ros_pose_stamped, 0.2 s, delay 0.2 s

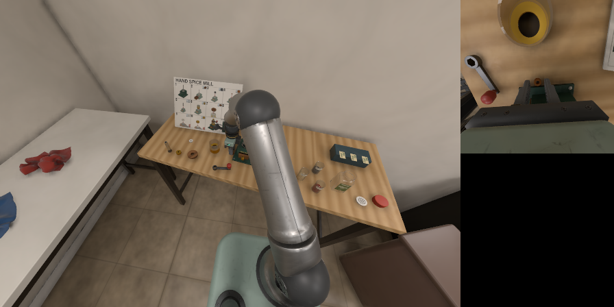R 558 237 30, 0 0 -100, 99 -16 0, 29. Base. Head 9 51. Camera 7 162 696, 62 9 -78, 15 -99 0
pose: {position: {x: 0.5584, y: 0.2367, z: 0.0297}, orientation: {x: -0.763, y: -0.647, z: 0.000, w: 0.001}}
gripper: {position: 0.0288}
base: {forward: 0.0000, left: 0.0000, turn_left: 0.000}
head: {pan: 0.152, tilt: 0.896}

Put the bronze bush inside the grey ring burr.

pose: {position: {x: 0.5586, y: 0.2356, z: 0.0261}, orientation: {x: -0.763, y: -0.646, z: 0.000, w: 0.001}}
